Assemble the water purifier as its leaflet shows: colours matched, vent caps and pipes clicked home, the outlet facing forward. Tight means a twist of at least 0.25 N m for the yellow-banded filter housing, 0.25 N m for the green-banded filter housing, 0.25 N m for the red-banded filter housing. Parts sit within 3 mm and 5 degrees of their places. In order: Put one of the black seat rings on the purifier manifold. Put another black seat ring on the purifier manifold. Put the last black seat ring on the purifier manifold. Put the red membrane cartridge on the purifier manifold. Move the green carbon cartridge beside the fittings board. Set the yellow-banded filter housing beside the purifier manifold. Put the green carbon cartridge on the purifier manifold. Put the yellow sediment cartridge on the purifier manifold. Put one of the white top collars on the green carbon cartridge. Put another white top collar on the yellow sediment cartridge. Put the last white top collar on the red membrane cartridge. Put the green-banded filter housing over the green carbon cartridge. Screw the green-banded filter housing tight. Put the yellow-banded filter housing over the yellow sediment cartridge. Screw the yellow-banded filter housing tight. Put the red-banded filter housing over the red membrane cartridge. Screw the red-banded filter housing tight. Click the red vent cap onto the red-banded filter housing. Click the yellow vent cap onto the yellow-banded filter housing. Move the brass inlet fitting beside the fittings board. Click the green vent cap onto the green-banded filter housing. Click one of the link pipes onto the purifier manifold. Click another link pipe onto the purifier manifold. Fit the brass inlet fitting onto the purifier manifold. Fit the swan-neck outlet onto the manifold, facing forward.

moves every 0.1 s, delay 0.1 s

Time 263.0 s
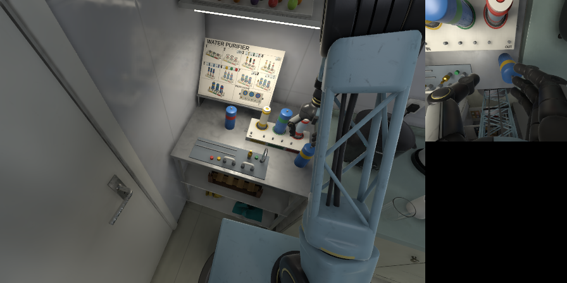C553 R606671385501599486594494465070t500452675i530544678m500545678r470545678e555525325

R517505488487489507500
R511503493491493505500
R505501497
hold
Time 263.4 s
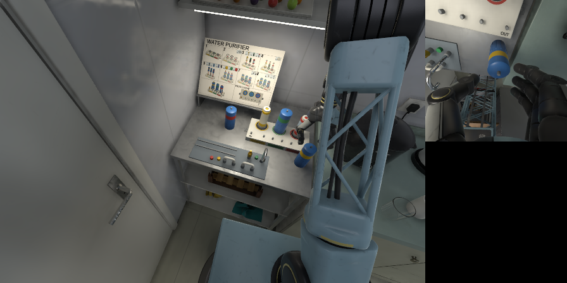C553 R613674379495594466599499484070t500452675i530544678m500545678r470545678e562532334

hold
hold
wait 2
R499500500
hold
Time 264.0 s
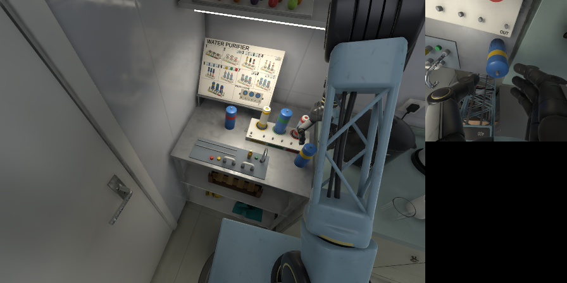C553 R614674379495594465599500484070t500452675i530544678m500545678r470545678e563533335

hold
hold
R503510499500499501500
R506520499
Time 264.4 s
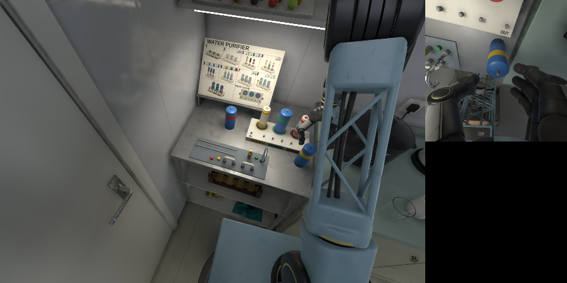C553 R614674379495594465599500484070t500452675i530544678m500545678r470545678e562533335

R505526500
R502527500
R499522499
R500514500
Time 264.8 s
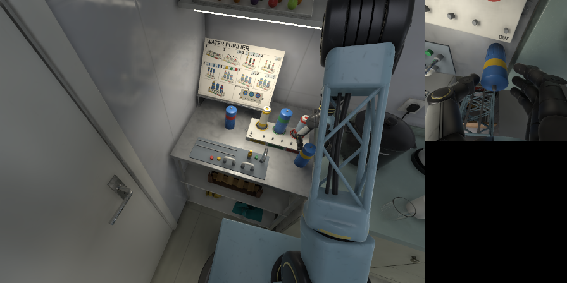C553 R615685378494593465599500485070t500452675i530544678m500545678r470545678e565539340

R500506500
R500502500
hold
hold
Rt500502500i500499500m500498500r500498500
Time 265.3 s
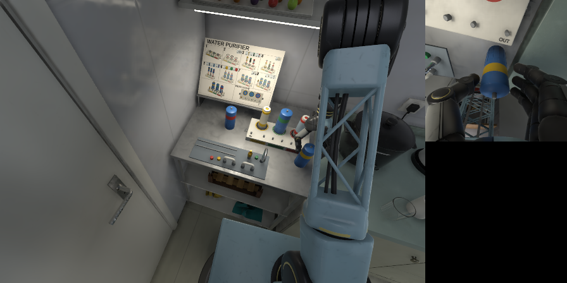C553 R615688379494594465599500485070t500452675i530544678m500545678r470545678e565541342

Rt500505500i500495500m500495500r500495500
Rt500508500i500492500m500492500r500491500
Rt500511500i500489500m500489500r500489500
Rt500503500i500499500m500499500r500499500
Rt500510498i500497499m500496499r500496499
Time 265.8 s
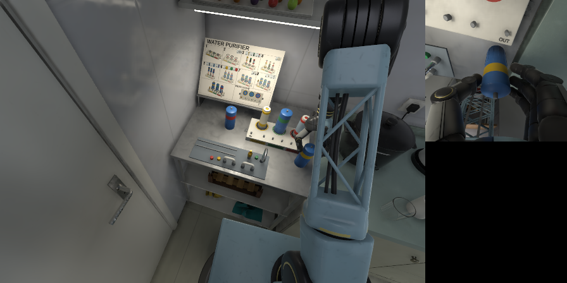C553 R615688379494594465599500485054t500460676i530536678m500537678r470536678e565540342

Rt500521494i500492498m500490497r500492497
Rt500529491i500486497m500484496r500486497
R500499500t500525492m500482496
R500495500t500526492i500488498m500471494r500486498
